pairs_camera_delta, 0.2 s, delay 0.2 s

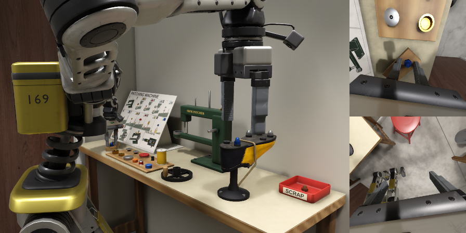R 114 6 544, 1 99 17, 23 16 -96, 110. L -313 132 1569, 1 99 17, -86 10 -50, 32. Base. Camera 426, -1 -99 -17

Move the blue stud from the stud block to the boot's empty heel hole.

R: position x=+0 y=+0 z=+0 | L: position x=+0 y=+2 z=+1 rotation rx=+0.1 ry=+0.1 rz=+0.0 grip=-32 | base forward=+0 left=+0 turn_left=+0.0
